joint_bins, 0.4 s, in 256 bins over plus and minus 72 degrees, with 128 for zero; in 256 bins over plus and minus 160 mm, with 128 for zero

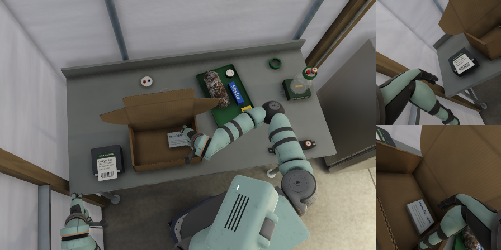R joints 73 39 -69 124 79 -120 133, 433 -40 118, 1 0 -100, 100 1 1, 78, tips 13 -6 105, 18 85 106, 3 85 105. L joints 16 38 39 134 157 164 112, 359 414 200, 0 0 -100, -100 0 0, 81, tips 13 10 103, 18 -89 104, 3 -89 105. Torso joints 251. Base. Camera 135 170 1283, 29 -19 -94, -47 -88 4

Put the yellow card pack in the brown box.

125 146 140 148 131 144 96 247 128 128 128 128 128 128 128 128 128 128 128 128 128 128 128 128 255 128 128 128 128 128 128 128 128 128 128 128 128 128
